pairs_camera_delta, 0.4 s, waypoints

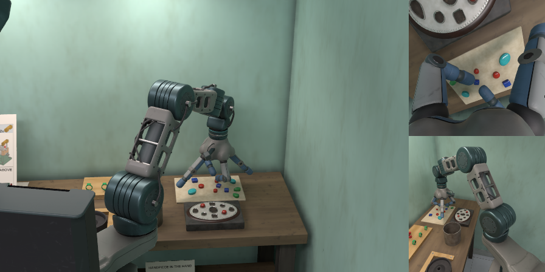R 35 147 1857, -4 91 40, -42 -38 82, 18, tips 0 -18 127, 124 0 138, 0 18 127, -124 0 139. Base. Camera 951, 1 -91 -42

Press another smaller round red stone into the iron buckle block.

position x=-2 y=+33 z=+14 rotation rx=-1.4 ry=-3.2 rz=+0.9 thumb thumb_x=+0 thumb_y=+0 thumb_z=+0 index index_x=-1 index_y=+0 index_z=+1 middle middle_x=+0 middle_y=+0 middle_z=+0 ring ring_x=+0 ring_y=+0 ring_z=+0 | base forward=+0 left=+0 turn_left=+0.0
